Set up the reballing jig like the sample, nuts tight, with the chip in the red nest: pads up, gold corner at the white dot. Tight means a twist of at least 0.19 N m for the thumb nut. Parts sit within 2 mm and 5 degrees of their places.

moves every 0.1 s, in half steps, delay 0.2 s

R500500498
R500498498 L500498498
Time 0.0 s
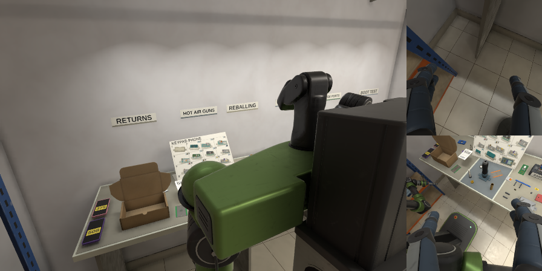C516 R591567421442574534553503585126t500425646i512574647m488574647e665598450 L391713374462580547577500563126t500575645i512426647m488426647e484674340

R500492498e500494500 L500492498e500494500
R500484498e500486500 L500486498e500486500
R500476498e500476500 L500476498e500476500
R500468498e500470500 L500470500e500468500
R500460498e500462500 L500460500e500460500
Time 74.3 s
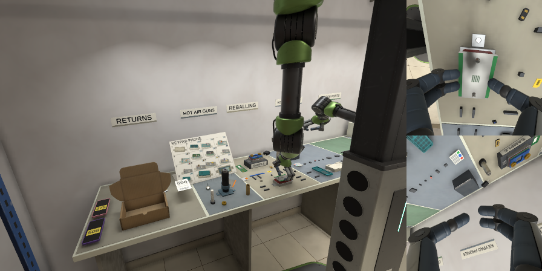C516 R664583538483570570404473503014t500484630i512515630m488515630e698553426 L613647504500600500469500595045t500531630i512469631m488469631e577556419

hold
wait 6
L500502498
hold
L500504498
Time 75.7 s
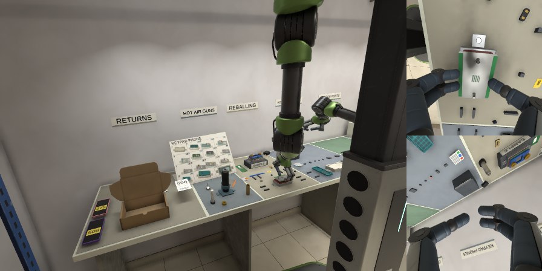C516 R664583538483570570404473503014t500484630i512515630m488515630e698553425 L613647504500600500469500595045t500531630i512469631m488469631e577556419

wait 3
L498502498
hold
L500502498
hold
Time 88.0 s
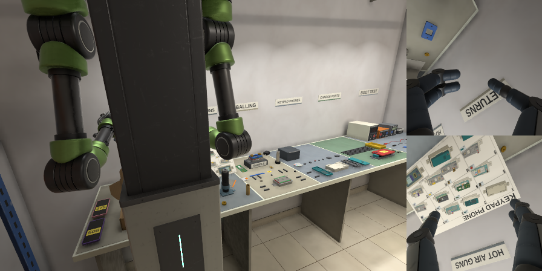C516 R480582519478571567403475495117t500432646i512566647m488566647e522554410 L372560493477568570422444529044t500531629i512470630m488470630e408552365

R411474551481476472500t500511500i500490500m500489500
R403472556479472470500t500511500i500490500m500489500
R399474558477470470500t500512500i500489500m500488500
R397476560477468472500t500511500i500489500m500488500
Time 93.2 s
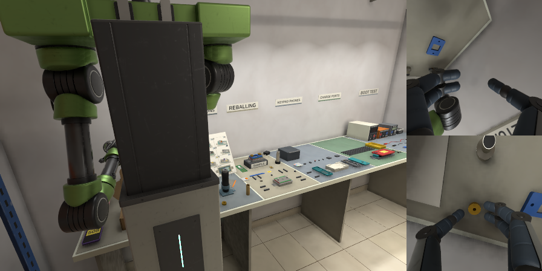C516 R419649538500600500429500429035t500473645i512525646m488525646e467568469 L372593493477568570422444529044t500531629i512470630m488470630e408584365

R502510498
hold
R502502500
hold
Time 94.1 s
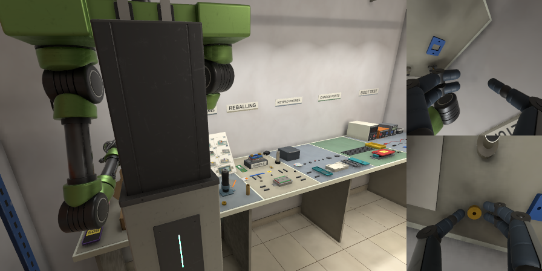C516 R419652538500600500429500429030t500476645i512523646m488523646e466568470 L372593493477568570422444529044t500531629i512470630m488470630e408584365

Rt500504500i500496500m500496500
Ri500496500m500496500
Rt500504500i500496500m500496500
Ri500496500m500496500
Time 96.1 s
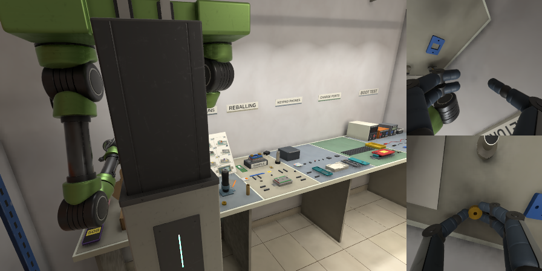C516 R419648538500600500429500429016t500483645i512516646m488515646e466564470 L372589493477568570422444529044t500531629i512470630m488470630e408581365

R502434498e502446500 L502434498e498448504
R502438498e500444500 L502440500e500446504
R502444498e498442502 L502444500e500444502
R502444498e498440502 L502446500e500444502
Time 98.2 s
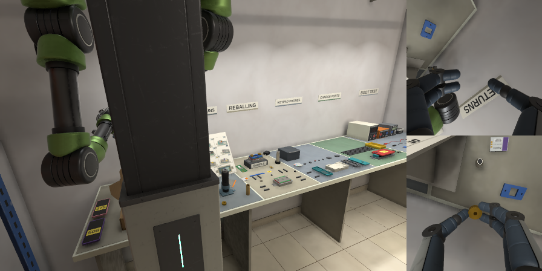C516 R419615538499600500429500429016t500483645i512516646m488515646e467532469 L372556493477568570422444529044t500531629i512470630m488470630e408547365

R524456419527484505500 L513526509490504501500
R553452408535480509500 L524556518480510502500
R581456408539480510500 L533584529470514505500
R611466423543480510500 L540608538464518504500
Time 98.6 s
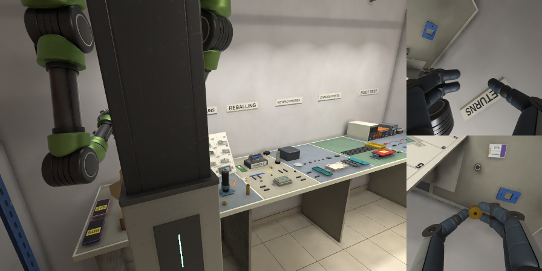C516 R421609528497599513435508424016t500483645i512516646m488515646e479544453 L373560494478571567423445533044t500531629i512470630m488470630e407548367

R629476443543482510500 L543622544460520504500
R640486474543484510500 L541628544458522502500
R643492500545486510500 L540632542456524500500
R641498526545488508500 L536632539458524498500
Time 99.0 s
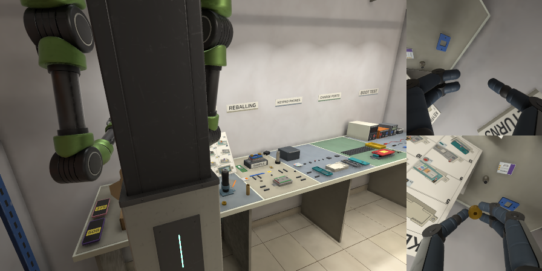C516 R443604518487592538443525421016t500483645i512516646m488515646e505552432 L380583502483585550430454555044t500531629i512470630m488470630e405550377

R636500539547488507500 L534634537457524496500
R633504541545490508500 L532634535459524496500
R628506536545490508500 L530636535459524494500
R605508524537492506500 L525636534459524492500
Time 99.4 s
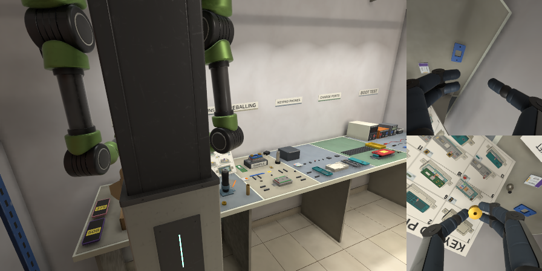C516 R463604524481580557446540426016t500483645i512516646m488515646e521551416 L386603507489594532437469571044t500531629i512470630m488470630e405552390

R580508512526494503500 L523636532461524492500
R547504503516498502500 L519630528463522492500
L514620523469520491500
L510592515477514492500
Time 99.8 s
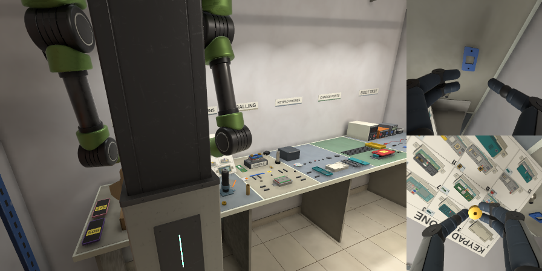C516 R478605528477569569448551431016t500483645i512516646m488515646e523548406 L390626512496599511447489584044t500531629i512470630m488470630e404551408

L505562508485508495500
L502532502494504497500
L502514498
R500498498
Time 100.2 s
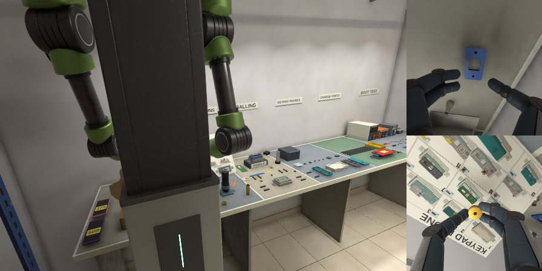C516 R478605528477568570448552432016t500483645i512516646m488515646e523548406 L391638515500600500452500588044t500531629i512470630m488470630e403549419

hold
Rm500491497
hold
hold
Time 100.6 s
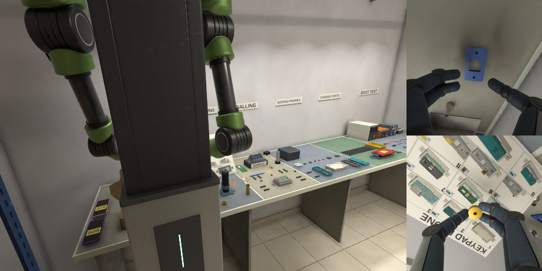C516 R478605528477568570448552432016t500483645i512516646m488515646e523548406 L391639514500600500452500588044t500531629i512470630m488470630e403549420

hold
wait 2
L500508498
R498498498 L500520498
L498540498500500502500
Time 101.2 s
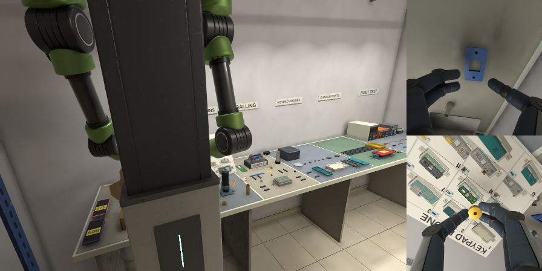C516 R478605528477568570447552432016t500483645i512516646m488515646e523548406 L391639514500600500452500588044t500531629i512470630m488470630e403549420

L498552498
R500498498 L500554496
L500548496
L500538496
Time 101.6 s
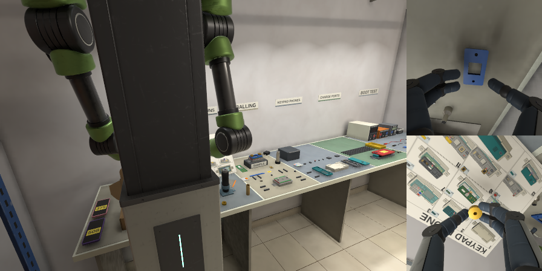C516 R478605528477568570448552432016t500483645i512516646m488515646e523548406 L391646514500600500452500588044t500531629i512470630m488470630e403547424

L500528498
L500520498
L500514498
L500510498
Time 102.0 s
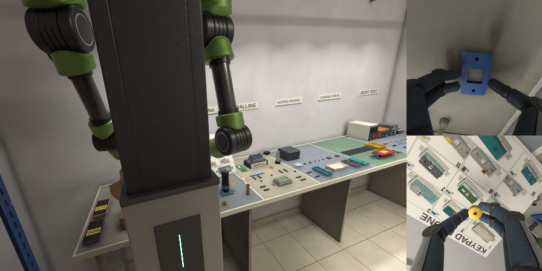C516 R478605528477568570447552432016t500483645i512516646m488515646e523548406 L391652514500600500452500588044t500531629i512470630m488470630e403546429

L500506498
hold
hold
L500500498
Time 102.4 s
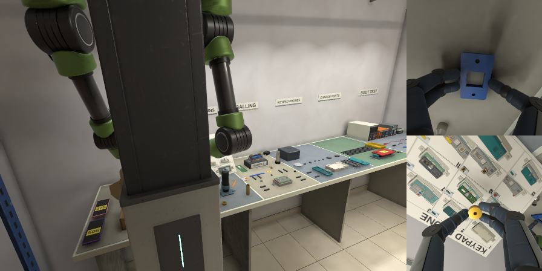C516 R478605528477568570447552432016t500483645i512516646m488515646e523548406 L391654514500600500452500588044t500531629i512470630m488470630e403545431

Li500504500m500504500
Li500505500m500505500
hold
Lt500498499i500499500m500499500
Lt500495498i500501499m500501499
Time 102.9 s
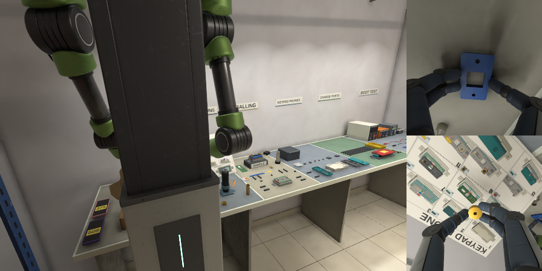C516 R478605528477568570447552432016t500483645i512516646m488515646e523548406 L391654514499600500452500588042t500531630i512473630m488473630e403545431

hold
Lt500496499
Li500502500m500502500
Lt500497500
Li500503500m500503500
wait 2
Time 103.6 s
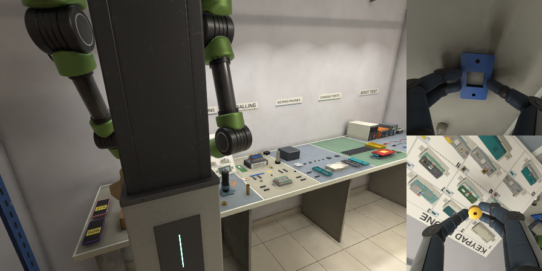C516 R478605528477568570447552432016t500483645i512516646m488515646e523548406 L391654514499600500452500588038t500528628i512473630m488473630e403545431

L500498498t500496499
L500494496
L500482496
L500468498502500500500
L500444498508496501500
L500420496517494504500
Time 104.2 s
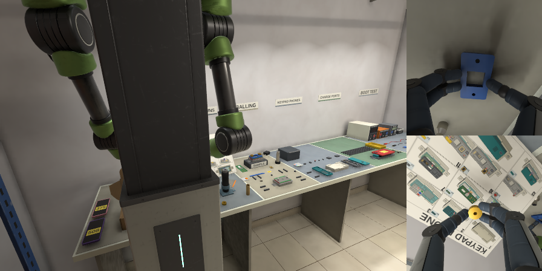C516 R478605528477568570448552432016t500483645i512516646m488515646e523548406 L391652514500600500452500588038t500528629i512473631m488473631e403546428

L497398492527488507500
L493384489535486511500
L489380487541482510500
L484378483543482510500
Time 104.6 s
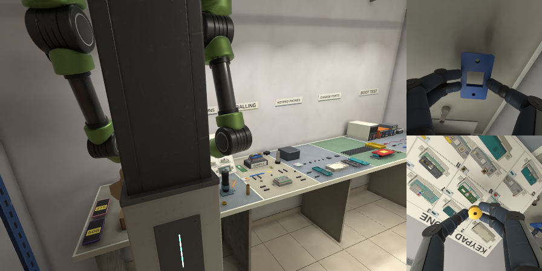C516 R478605528477568570447552432016t500483645i512516646m488515646e523548406 L390637514496599512448487584038t500528629i512473631m488473631e404550412

L480380482545480508500
L476380478545482508500
L467380475547482507500
L461380472547482505500
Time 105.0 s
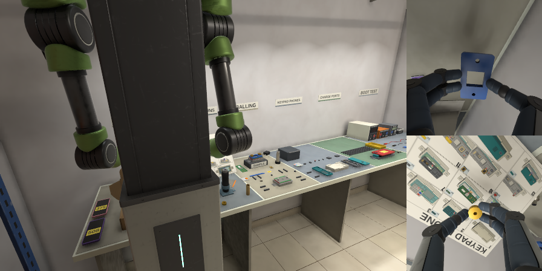C516 R478605528477568570448552432016t500483645i512516646m488515646e523548406 L387618512489593535441465573038t500528629i512473631m488473631e405552395

L453384468547482505500
L446388465547482503500
L442396465545484504500
L444404465542486502500
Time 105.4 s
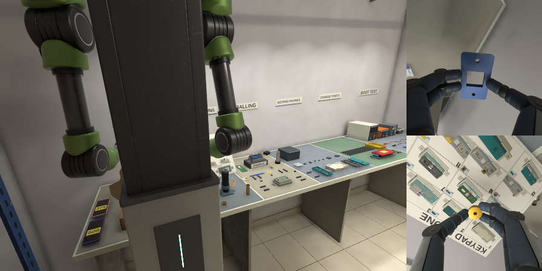C516 R478605528477568570448552432016t500483645i512516646m488515646e523548406 L380598508482580557435447555038t500528629i512473631m488473631e405551381

L453424472534488501500
L466444479526492499500
L481468488
L491484493508498501500
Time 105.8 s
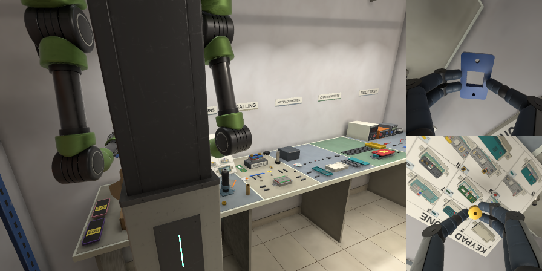C516 R478605528477568570448552432016t500483645i512516646m488515646e523548406 L371585503477567570432437538038t500528629i512473631m488473631e408549372

hold
hold
hold
hold
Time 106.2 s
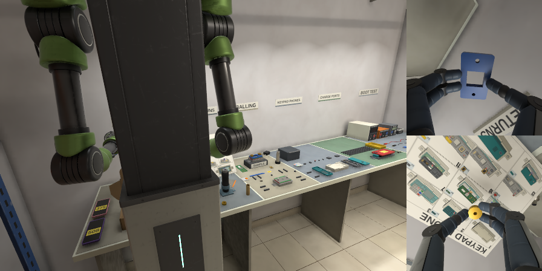C516 R478605528477568570448552432016t500483645i512516646m488515646e523548406 L370583503477565573432436535038t500528629i512473631m488473631e408549371

B500499500
B499495500
B498489500
B496482500
B495476500
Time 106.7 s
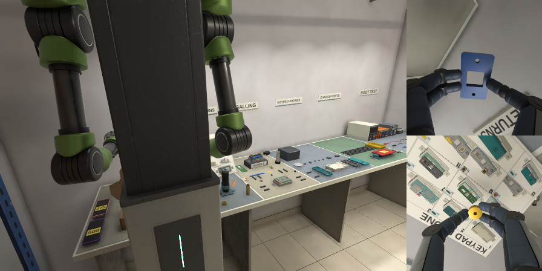C516 R479605528477568570448552432016t500483645i512516646m488515646e525548406 L371583503477565573432436535038t500528629i512473631m488473631e410549371

B494470501
B493465501
Li500504498m500504498 B491459500
B490455500
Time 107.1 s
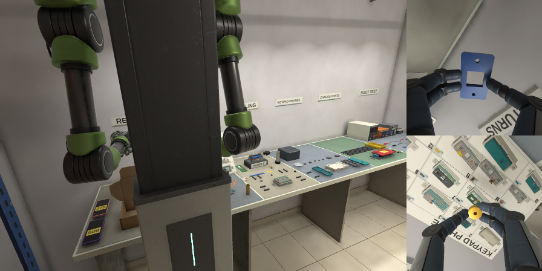C516 R490605529477568570448552432016t500483645i512516646m488515646e537548408 L382583504476565573432436535038t500528629i512473631m488473631e422549373

B489450501
B489446501
B488441500
Rt500508498m500490496 B487438500
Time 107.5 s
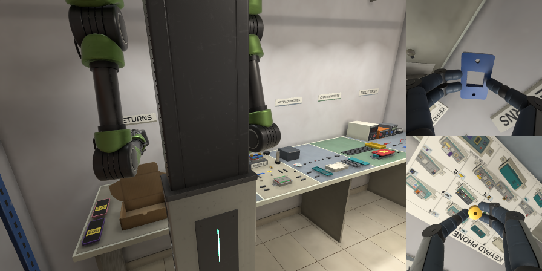C516 R509605531477568570448552432016t500483645i512516646m488515646e557548410 L401583506476565572432436535038t500528629i512473630m488473630e443549375

B486435501
B486433501
B486431501
B485429500
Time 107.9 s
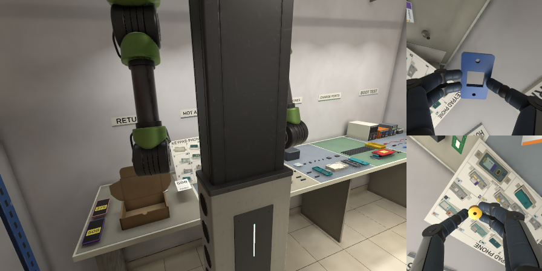C516 R536605535477568570448552432016t500482645i512516646m488515646e585548414 L428583509476565572432436535038t500528629i512473630m488473630e470549378

B485428501
B485428501
B485428501
B485428500
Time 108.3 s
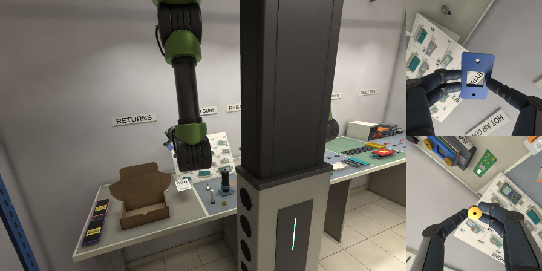C516 R566605538476568570448552432016t500482645i512515646m488515646e615548417 L458583512476565572432436535038t500528629i512473630m488473630e501549381

B485429501
B485431501
B486433501
B487435500
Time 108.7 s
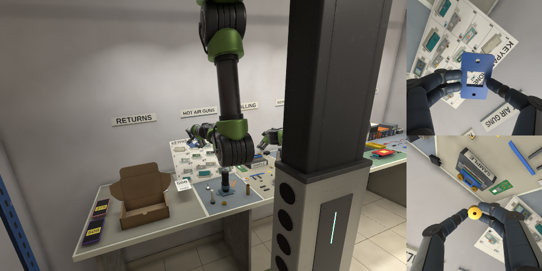C516 R596605542476568570448552432016t500482645i512515646m488515646e645548421 L488583516476565572432436535038t500528629i512473630m488473630e531549385

Rt500510496i500494498m500492497 B487438501
B488442501
B489447501
B490451500
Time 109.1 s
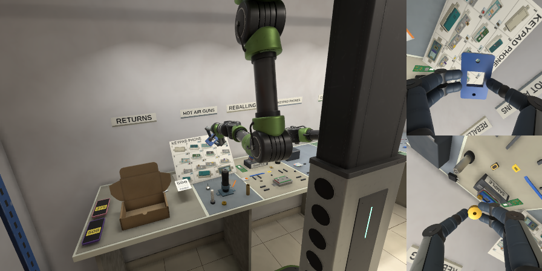C516 R623605545476568570448552432016t500482645i512515646m488515646e671548424 L515583519476565572432436535038t500528629i512473630m488473630e557549388

L496500498 B490455500
B491460500
B493466500
B494471500
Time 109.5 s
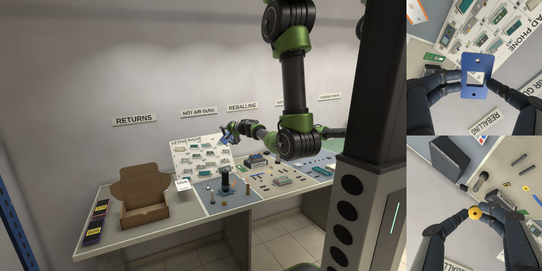C516 R643605548476568570448552432016t500483645i512516646m488515646e691548427 L536583521475565572432436534038t500528629i512473630m488473630e577549390

B495477500
B496483501
B498490501
B499495500
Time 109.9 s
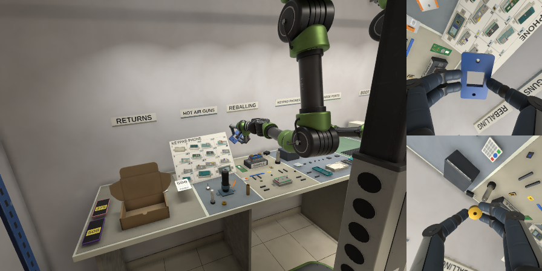C516 R655605549476568570448552432016t500483645i512516646m488515646e701548428 L547583523475565572432436534038t500528629i512473630m488473630e587549392

hold
hold
hold
hold
